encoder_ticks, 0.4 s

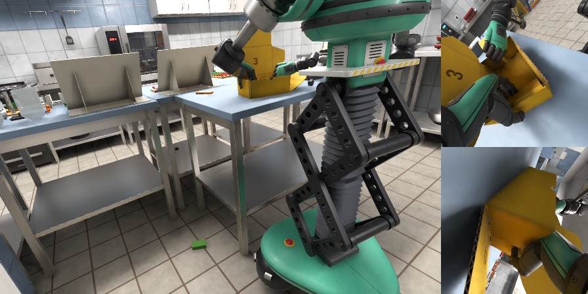R joints 13 36 -35 108 16 -24 -60, 543 -112 924, 92 -14 -35, 13 99 -7, 0, tips 17 37 106, 19 51 109, 7 45 62, -10 43 56, -22 42 51. L joints 49 20 -38 71 70 -87 -66, 522 85 913, 1 6 -100, 7 100 6, 45, tips 15 -16 125, 21 -75 125, 4 -76 125, -13 -72 122, -28 -74 109. Torso joints 332. Base. Camera -559 660 1117, 86 -32 -40, -38 -92 -9
2191,2461,1649,3277,2230,1778,1368,0,17,37,106,19,51,109,7,45,62,-10,43,56,-22,42,51,2601,2272,1617,2850,2848,1061,1296,45,15,-16,125,21,-75,125,4,-76,125,-13,-72,122,-28,-74,109,332,0,0,2048

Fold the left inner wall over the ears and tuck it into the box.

2162,2443,1657,3244,2187,1842,1357,0,19,50,100,22,40,101,7,45,63,-10,43,56,-21,41,51,2600,2270,1616,2835,2846,1068,1284,31,15,-22,124,21,-66,125,4,-70,125,-13,-69,122,-28,-68,109,331,0,0,2048
